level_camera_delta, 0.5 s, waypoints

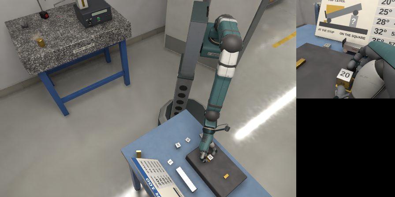R 331 992 360, 36 78 -52, -79 -5 -62, 25, tips 16 19 107, 16 74 108, 6 44 68. Base. Camera 1047, 0 79 61, 100 0 0

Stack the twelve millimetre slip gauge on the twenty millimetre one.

R492478525499504498499t500500499i500499500m500500505 B500500500
